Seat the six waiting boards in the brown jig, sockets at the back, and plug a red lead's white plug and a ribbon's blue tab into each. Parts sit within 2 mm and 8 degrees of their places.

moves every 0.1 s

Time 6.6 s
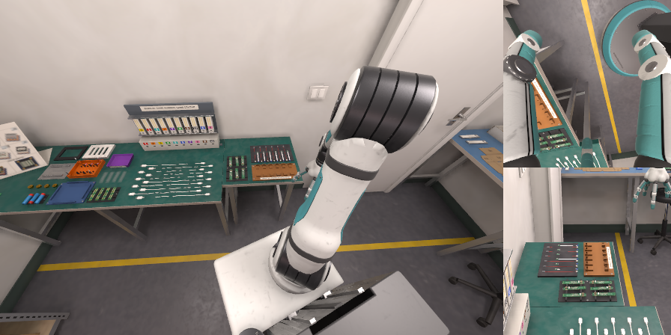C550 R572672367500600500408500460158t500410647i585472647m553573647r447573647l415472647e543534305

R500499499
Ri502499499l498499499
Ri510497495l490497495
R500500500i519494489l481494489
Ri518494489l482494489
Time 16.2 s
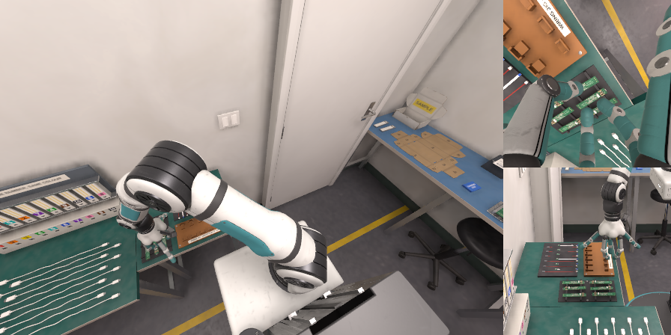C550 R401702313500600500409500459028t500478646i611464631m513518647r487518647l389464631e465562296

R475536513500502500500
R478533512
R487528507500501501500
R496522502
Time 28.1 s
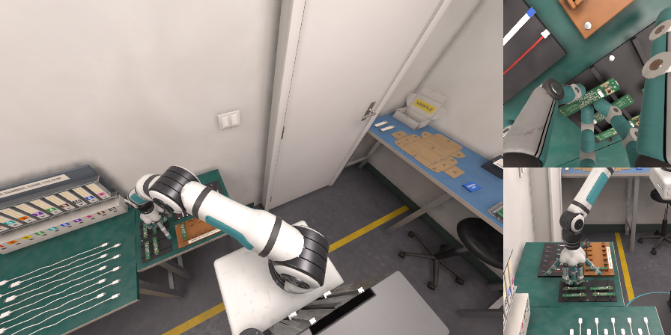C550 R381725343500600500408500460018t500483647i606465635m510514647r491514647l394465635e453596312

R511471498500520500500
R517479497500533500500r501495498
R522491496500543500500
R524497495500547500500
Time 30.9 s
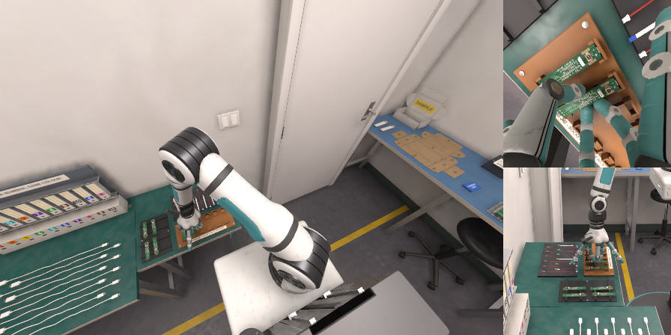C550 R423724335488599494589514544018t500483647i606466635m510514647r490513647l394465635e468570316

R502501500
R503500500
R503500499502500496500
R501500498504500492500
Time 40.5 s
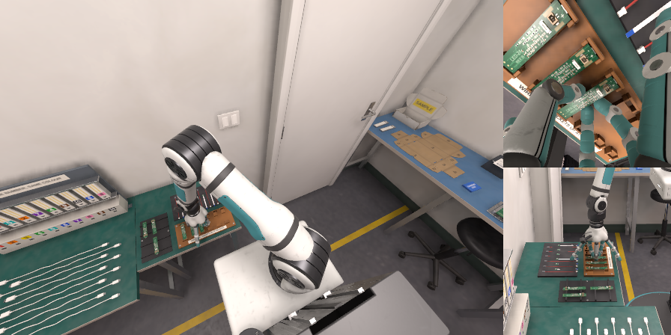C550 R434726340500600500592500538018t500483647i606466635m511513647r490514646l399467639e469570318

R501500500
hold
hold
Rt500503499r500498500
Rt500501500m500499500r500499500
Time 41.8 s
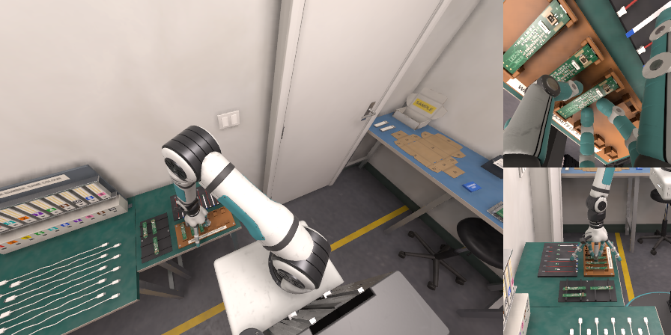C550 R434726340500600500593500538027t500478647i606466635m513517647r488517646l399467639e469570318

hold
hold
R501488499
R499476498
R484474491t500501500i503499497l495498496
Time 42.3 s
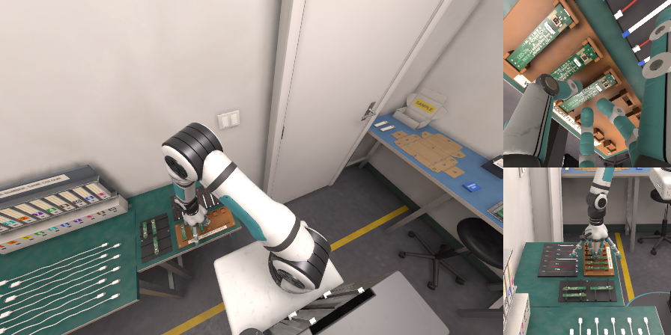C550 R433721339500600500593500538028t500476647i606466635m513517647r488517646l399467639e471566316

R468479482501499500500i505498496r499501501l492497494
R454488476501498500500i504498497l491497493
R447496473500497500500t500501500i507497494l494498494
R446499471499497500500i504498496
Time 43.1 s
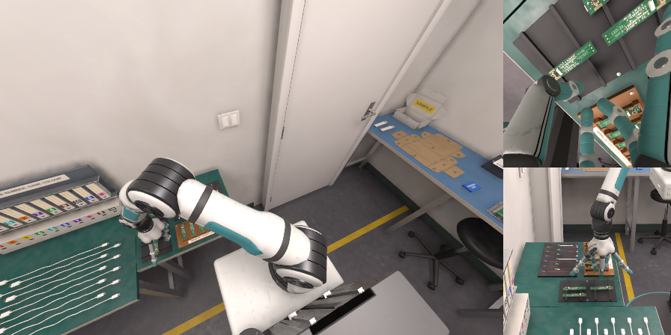C550 R393716319500600500590500544028t500478647i611464631m513517647r487518647l391464632e456577299

R477517487l496499496
R490512494
R498503498
hold
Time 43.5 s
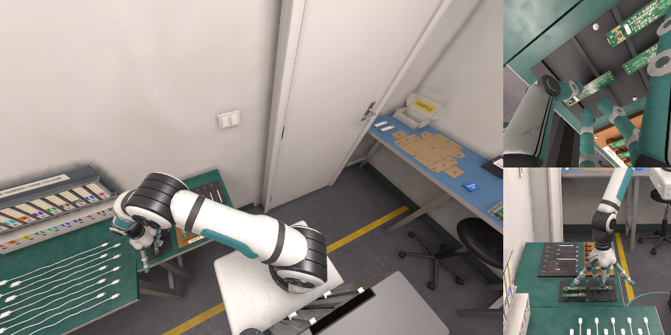C550 R383721314500600500589500545028t500478647i612463630m513517647r487518647l390464632e452584297

hold
R502508501
R503516501500501500500
R503515500
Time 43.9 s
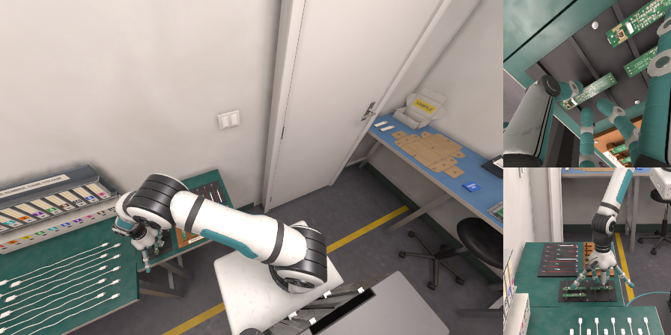C550 R383725314500600500590500544028t500478647i612463630m513517647r487518647l390464632e451587298

R501508499500501500500
R501504499
hold
Rt500502500i501500499m499499500r501498500l497499497
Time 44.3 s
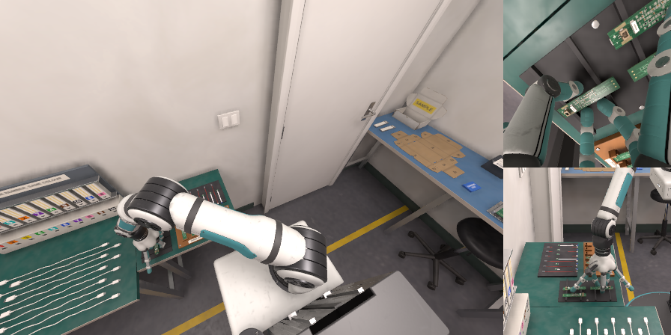C550 R383727314500600500590500543028t500478647i612463630m513517647r487518647l390464632e450589298

Rt500505500m497496500r503496500
Rt500505500
Rt500505500m497496500r503495500
Rt500501500m497496500r503495500
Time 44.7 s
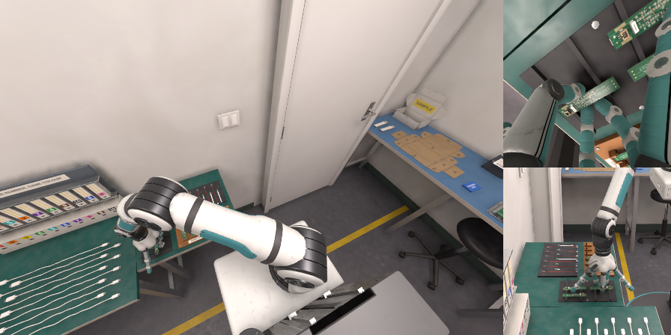C550 R383727314500600500590500543020t500482647i611464631m511514647r490514647l390464632e450589298

Rt500503498m498498498r501498498
Rt500505497i499500500m498497497r502498497l499500500
Rt500505497i498501502m499498498r501499498l501501501
Rt500504498i498501502m500498499r501498499l502501502
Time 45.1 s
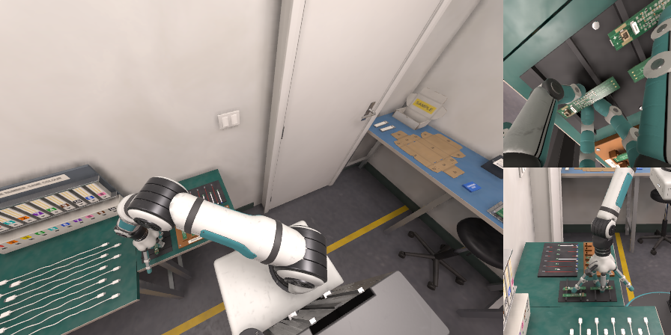C550 R383727314500600500590500543018t500483647i608465634m510514646r490514646l390464632e450589298

Ri499500501l504501503
hold
R502498500
R502492500r500497499l503501502
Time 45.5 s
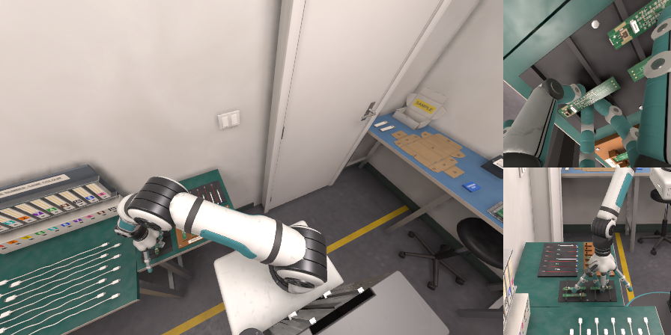C550 R384727314500600500590500543019t500483646i607465634m510514646r490514646l395466635e450589298

R502484500500498500500l504501503
R507474502500491500500
R514470506500482500500
R522479511500470500500
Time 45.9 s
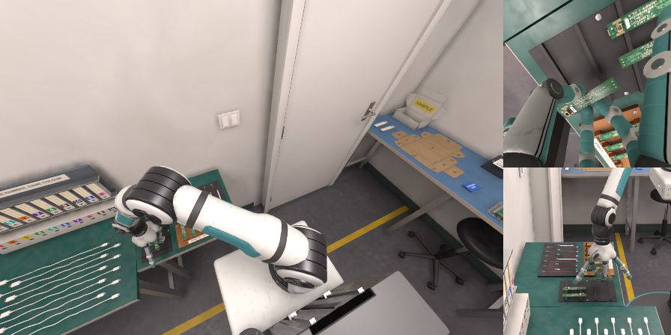C550 R386718316500600500583500556019t500483647i607465634m510514646r490514646l398466638e454580298

R528492513500459500500
R531498515500455500500
R532499515500454500500
R532499515500454500500
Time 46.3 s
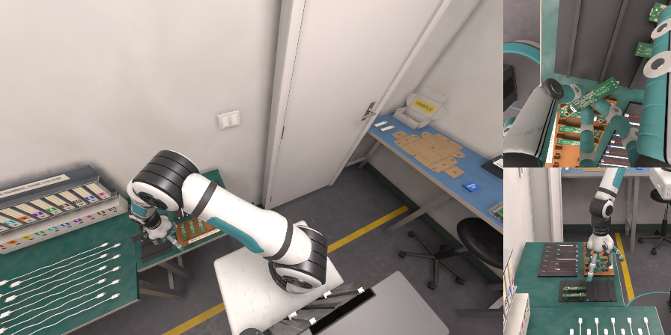C550 R401716323499600500522501597019t500483647i607465634m510514646r490514646l398467638e459573302

R531498515501454500500
R531498515501453499500
R531499515500453499500
R531499514500454500500
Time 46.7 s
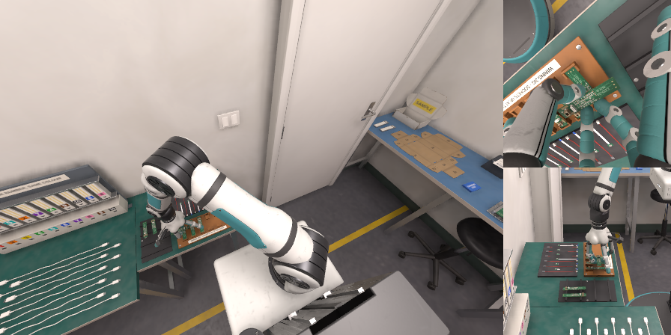C550 R414716330500600500453500588019t500483647i607465634m510514646r490514646l398467638e464568307

R531499514500456500500m500497499
R530498514500456500500
R530499514500456500500
R530499514501456499500
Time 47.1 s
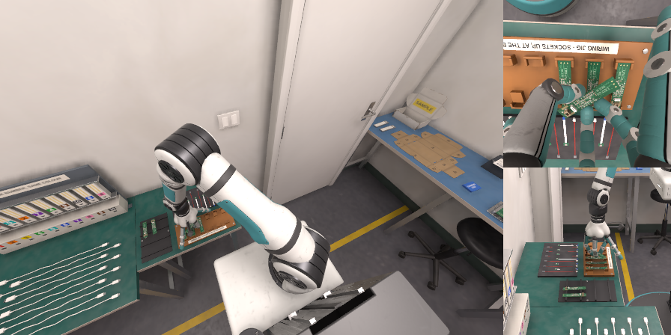C550 R427716336500600500408500539019t500483647i607465634m510514646r490514646l398467638e470564312

R530498514501456500500
R530499514500456500500
R529503514500457500500
R526508513500461499500
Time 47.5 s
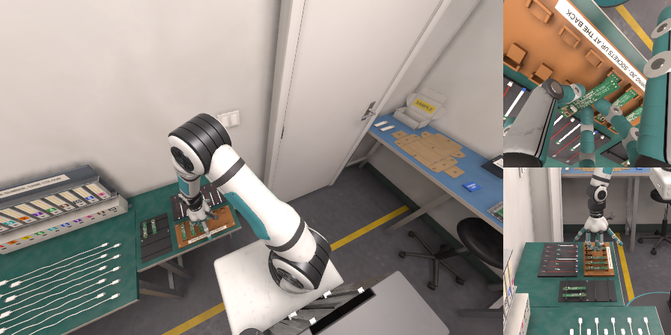C550 R440717343500600500403500474019t500483647i607465634m510514646r490514646l398467638e475562317

R517515507501475499500
R507519502501490500500
R502513500
hold
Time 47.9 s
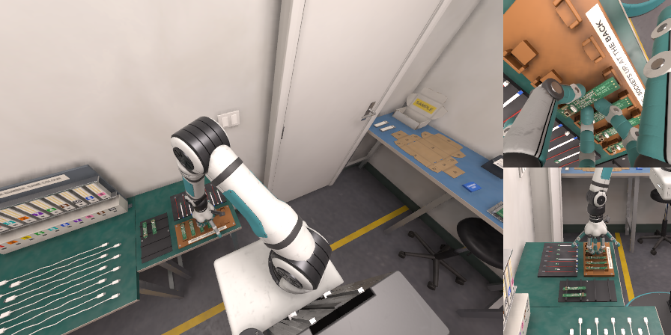C550 R443723344500600500409500459019t500483647i607465634m510514646r490514646l398467638e474566321

hold
R501499499
hold
hold
R501502499502500493500
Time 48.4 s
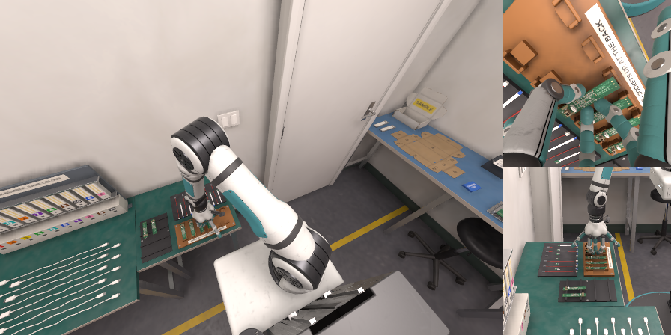C550 R443723344502600500408502460019t500483647i607465634m510514646r490514646l398467638e474566321

R501504499505500487500
R499503500505500491500
R500502500
R501501499
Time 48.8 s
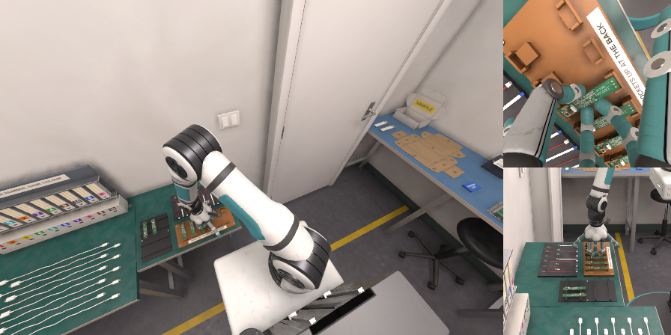C550 R443725344513599505409514460019t500483647i607465634m510514646r490514646l398467638e469569318

R500500499499500501500
R501500499497500507500
R503500500495500512500
R503500501496500509500m500498499
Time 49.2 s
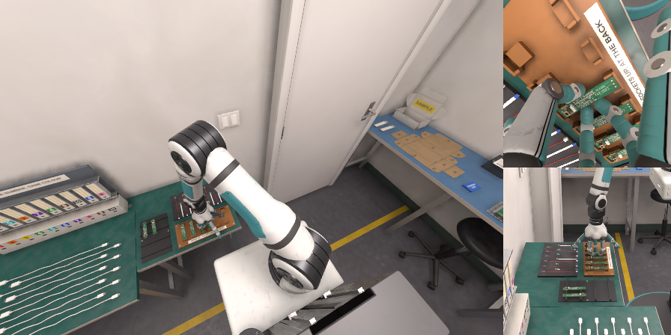C550 R443726344502600500408502460019t500482647i607465634m510513646r490514646l398467638e472568321

R502501501499500504500
hold
Rm500497499r500498499
hold
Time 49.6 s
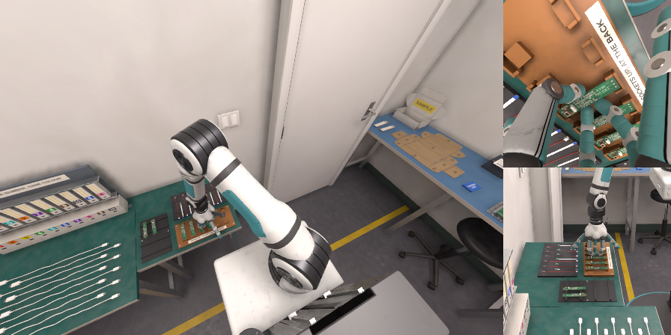C550 R442726344500600500409500460019t500483647i607465634m511514646r490514646l398467638e472568322

hold
Rt500502499m500498499r500499499
Rt500501500m500499500r500499500
Rt500499500m500501500r500501500
Rm501501500r499501500
Rt500498500m501501500
Rt500498500m501501500r499501500
Rt500496500m503503500r498502500
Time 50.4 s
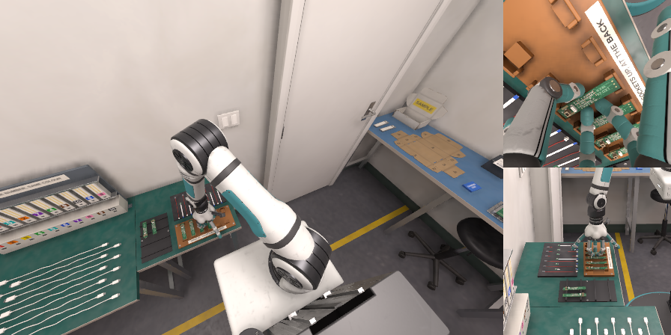C550 R442726344500600500408500460022t500481646i607465634m511515646r489515646l398467638e472568322

Rt500496500
Rt500496500m503503500
hold
Rt500498501
Rt500499500i506499495m500501500l489497491
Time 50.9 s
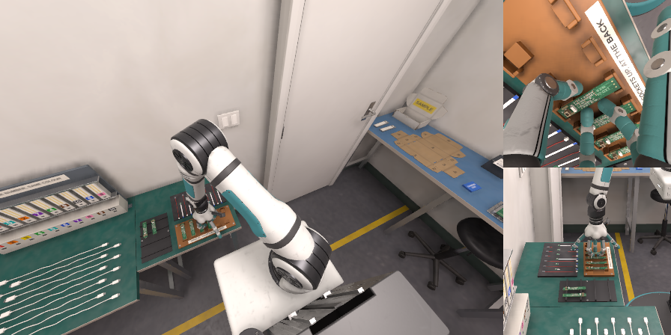C550 R442726344500600500408500460028t500477646i607465634m514518646r488517646l398467638e472568322

Rt500502499i504499496m498499499r501499499l492498494
Ri501500499l497499498
Ri498500501l503501503
R501493499t500501500i499500501m499499500l503501502
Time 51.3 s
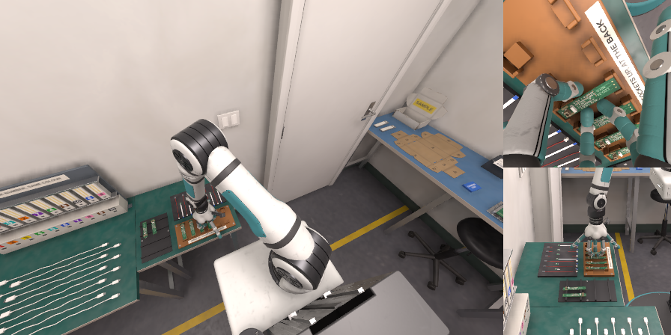C550 R443726344500600500408500460026t500479645i607465635m513517645r488516645l392465634e472568322

R501482499t500499501i506498494m500501501r499502501l495499495
R493476499t500501500i506498494m500500501r500500501l495498495
R475476497500499500500i503499497r501499500l499500500
R456481496t500499500i505499495m501500500r499501500l497499498
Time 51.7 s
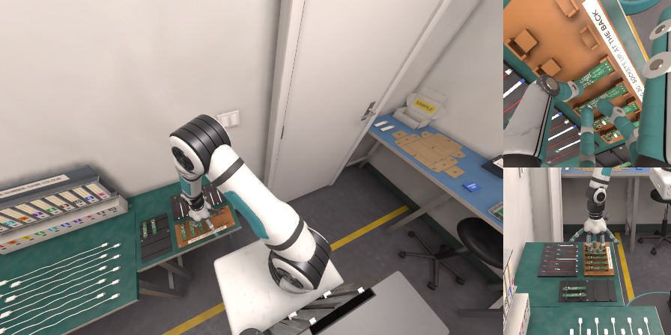C550 R439719344500600500409500460026t500479646i608465634m513518646r488517646l390464631e474563317

R444491495500499500500t500499501
R440498494499498500500r499502501
R439500494i505498495m500500501
R439499494500499501500
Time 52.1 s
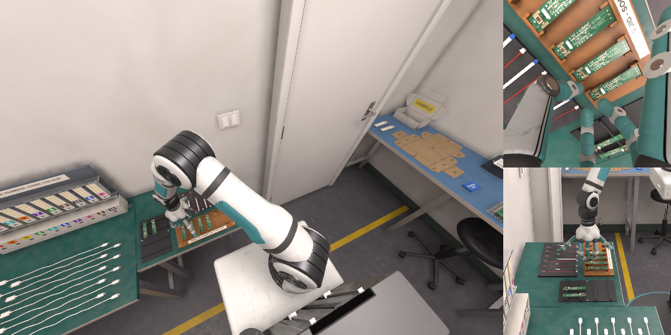C550 R411716341501600500410500457028t500478646i608465633m513518646r487518646l388464630e465571313

R439499494500498501500
R440499494500498501500i502499498
R440499494
R447503495500499501500
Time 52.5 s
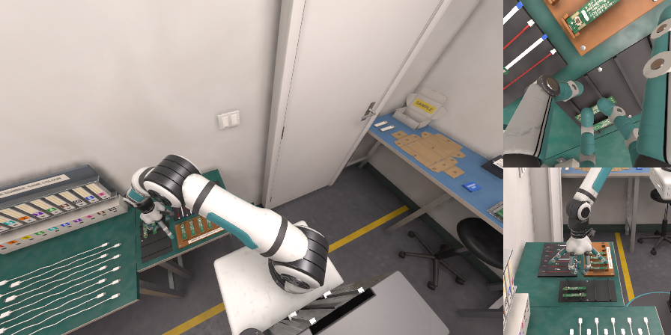C550 R383716339501600500410500455028t500478646i608465633m513517647r487518647l387463629e455586309

R462512496
R478516497501499501500
R492509499
hold
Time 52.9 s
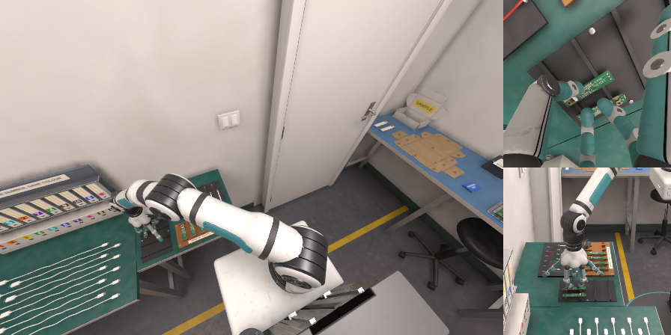C550 R372721337501600500411501454028t500478646i608465634m513517647r487518647l387463629e451600308

hold
hold
R500507500
R500515500
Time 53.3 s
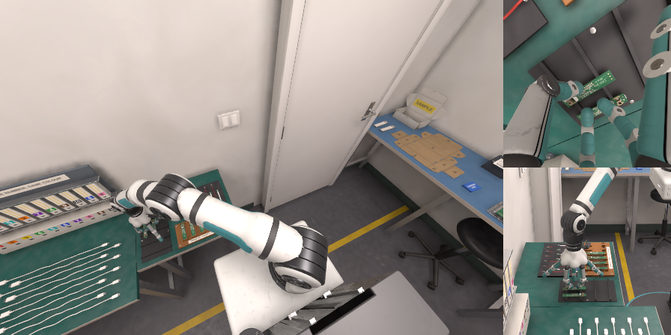C550 R372722338500600500411500454028t500478646i608465634m513517647r487518647l387463629e450601308

R501515500
R501509500
hold
R502500499
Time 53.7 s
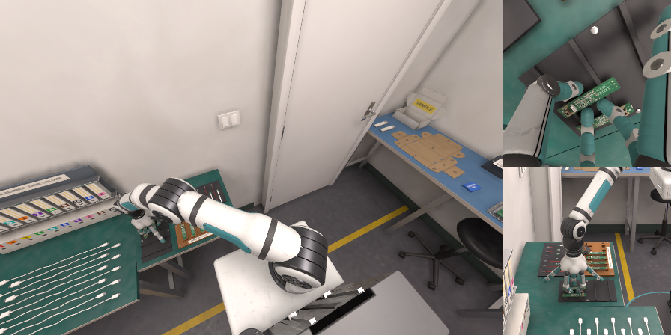C550 R372727338500600500411500454028t500478646i608465634m513517647r487518647l387463629e450605308

hold
Rt500501500i505499495m499498500r501498500
Rt500505500m497496500r503496500
Rm497496500r503496500
Rt500505500m497496500r503495500
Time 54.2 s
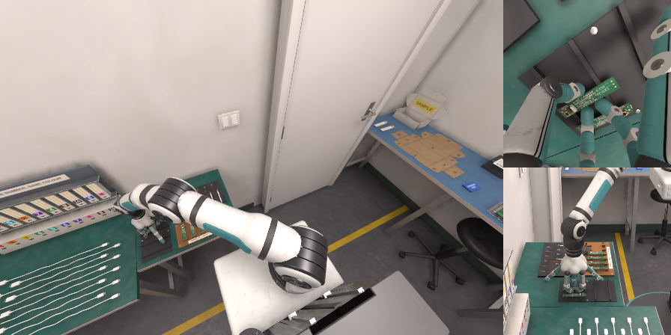C550 R372727338500600500411500454022t500481646i608465633m511515647r489516647l387463629e450605308

Rt500499500r503495500
Rt500502499i504498496m499498499r501498499
Rt500505498i502499498m498497498r501498498l503501502
Rt500507497i500499500r501498498l504501504
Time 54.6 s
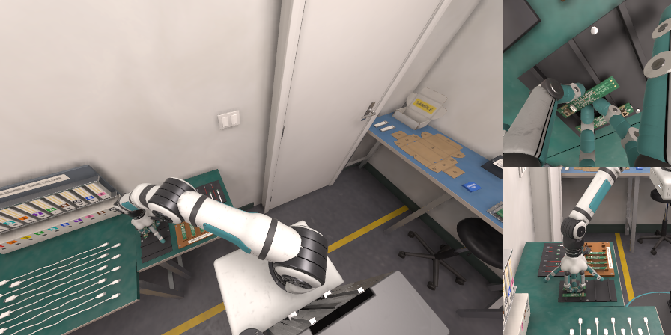C550 R372727338500600500411500454018t500482647i609465633m509513647r491514647l388464630e450605308

Rt500505498i499500501l506502505
Rm499497499r501497499l506502505
R501499500i499501501
R501498500l504501503
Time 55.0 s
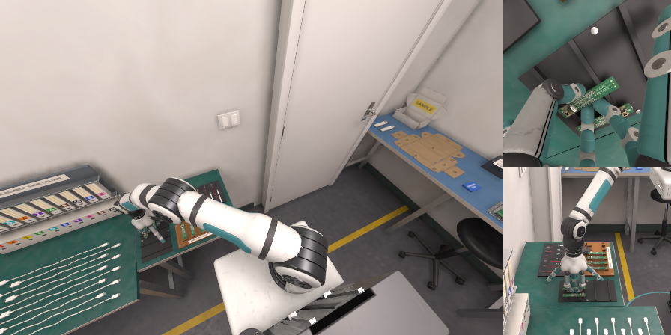C550 R372727338500600500411500454018t500482647i607465634m509513647r491514647l395466636e450605309

R501492500
R502484500
R510474501
R520469502m500496498l502501501
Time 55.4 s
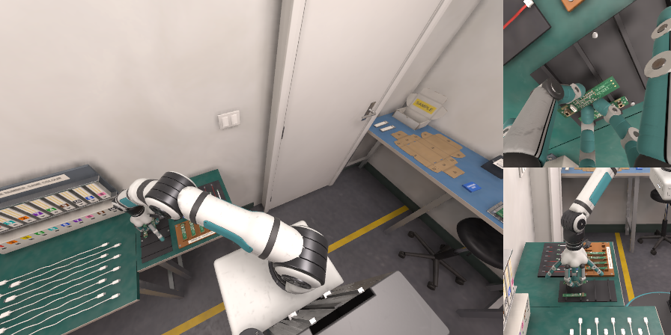C550 R373721338500600500411500454018t500482647i607466635m509514647r491514647l397466637e451598308

R537478504500501500500
R553492506
R560498508499501500500
R561499508499502500500
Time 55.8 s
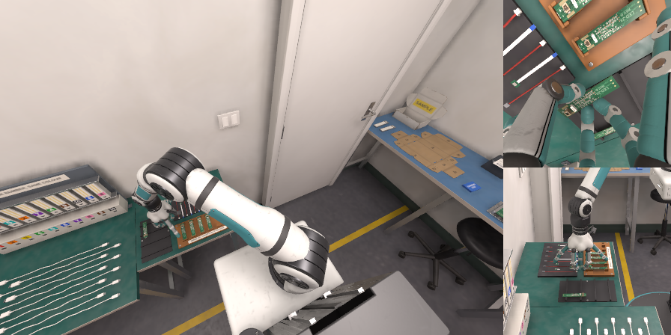C550 R397716341499600500410499456018t500482647i607466635m510513647r491514647l399467638e459580311

R561499507
R560499507500501499500r500496499
R560499507
R561499507500501499500
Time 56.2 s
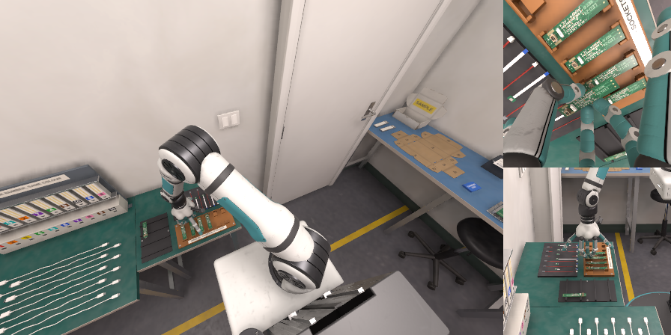C550 R424716345499600500410499457018t500482647i607466635m510513647r490513647l399467638e469568315

R560498507500502500500
R559499507
R555503507
R546508506500501499500
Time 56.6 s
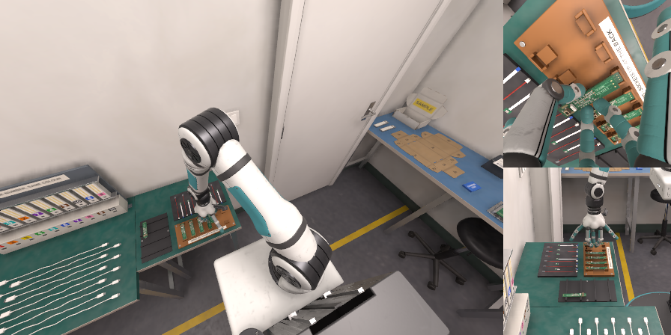C550 R448717348499600499409499459018t500482647i607466635m510513647r490513647l399467638e479561321

R527516503
R510520500
R502513499
hold
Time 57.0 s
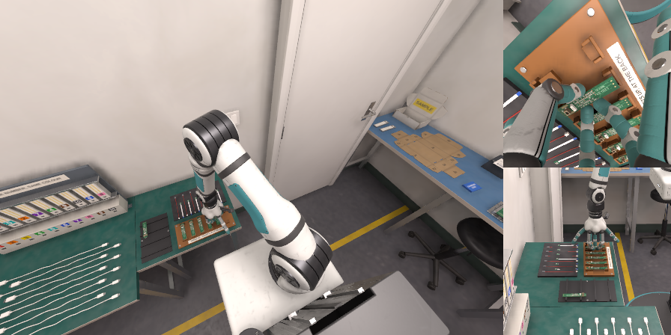C550 R453723348500600499409500460018t500482647i607466635m510513647r490513647l399467638e479565325

hold
Rm500497499r500496498
R501499500501500499500
R500501499502501495500
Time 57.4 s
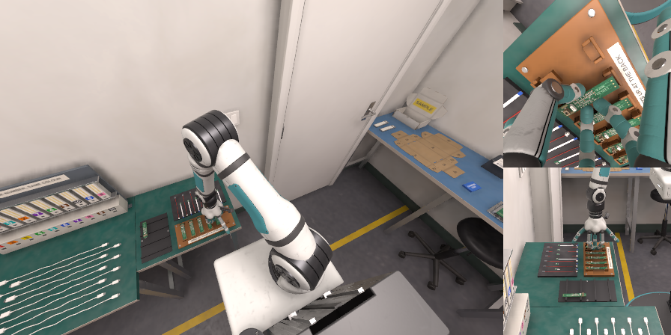C550 R453723348501600500409501460018t500482647i607466635m510513647r490513647l399467638e478565325

R500502498504501491500
R500502499505501490500
R501502500503501494500
R501502500
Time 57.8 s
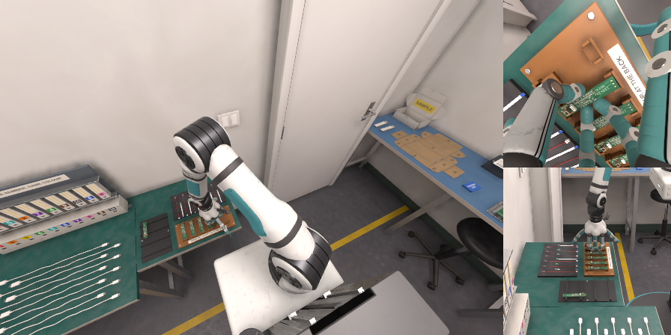C550 R453725348513599505409514461018t500482647i607466635m510513647r490513647l399467638e474567323

R500501499
R500500499500500502500
R501500499497500507500
R502500499495500511500
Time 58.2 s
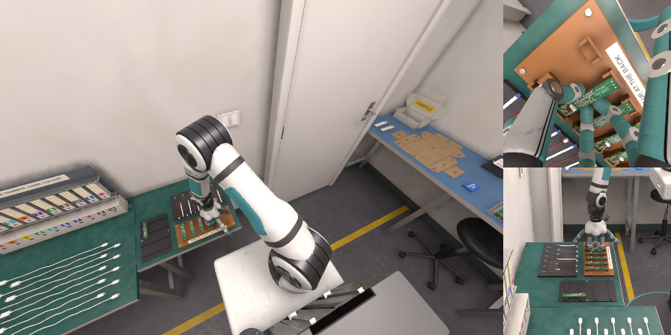C550 R452725348506600502408506461018t500482647i607466635m510513647r490513647l399467638e475567324

R503500501497500509500
R503500501499500504500t500506497r501498499
R501500500
hold
